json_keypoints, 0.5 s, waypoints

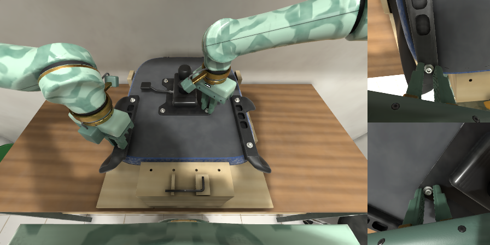R 456 -77 1018, 1 1 -100, 67 74 1, 16. L 320 171 1035, 0 1 -100, -35 -94 -1, 17. Base. Head 0 54. Camera 131 0 1388, 58 0 -81, 0 -100 0
{"right": {"points": [455.1, -78.2, 1137.7, 443.7, -90.7, 1017.5, 468.1, -63.9, 1017.8]}, "left": {"points": [319.5, 169.8, 1154.8, 313.5, 153.5, 1034.7, 326.2, 187.8, 1034.9]}, "base": [0.0, 0.0, 0.000], "head": [0.001, 0.948]}

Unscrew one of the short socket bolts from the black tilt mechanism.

{"right": {"points": [455.3, -77.7, 1137.3, 449.7, -85.4, 1017.2, 461.3, -68.9, 1017.3]}, "left": {"points": [319.2, 169.7, 1154.2, 317.1, 160.9, 1034.1, 321.7, 180.4, 1034.3]}, "base": [0.1, -0.2, 0.000]}
